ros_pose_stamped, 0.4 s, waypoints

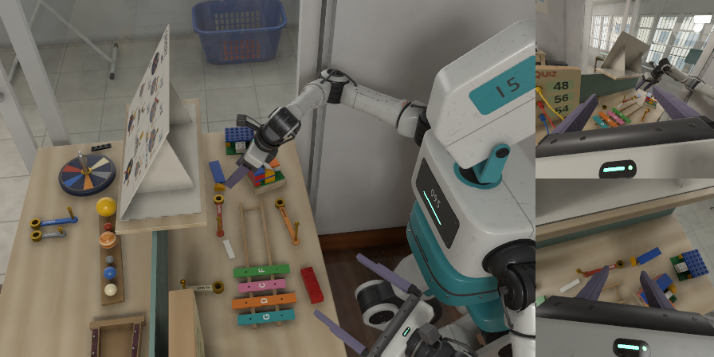R 568 -311 125, 45 -25 -85, -49 -87 0, 73. L 413 179 269, 58 -81 -7, -74 -56 38, 128. Base. Camera 650 701 1165, -12 -68 -72, -99 17 0
right_pose: {position: {x: 0.5677, y: -0.3106, z: 0.1247}, orientation: {x: 0.932, y: -0.243, z: 0.261, w: 0.069}}
right_gripper: {position: 0.0729}
left_pose: {position: {x: 0.4126, y: 0.1788, z: 0.2686}, orientation: {x: 0.703, y: -0.201, z: 0.536, w: 0.422}}
left_gripper: {position: 0.1280}
base: {forward: 0.0000, left: 0.0000, turn_left: 0.000}

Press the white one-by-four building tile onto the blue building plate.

right_pose: {position: {x: 0.5817, y: -0.2074, z: 0.1182}, orientation: {x: 0.962, y: -0.031, z: 0.272, w: 0.010}}
left_pose: {position: {x: 0.4126, y: 0.1788, z: 0.2684}, orientation: {x: 0.703, y: -0.201, z: 0.536, w: 0.422}}
base: {forward: -0.0001, left: 0.0000, turn_left: 0.000}
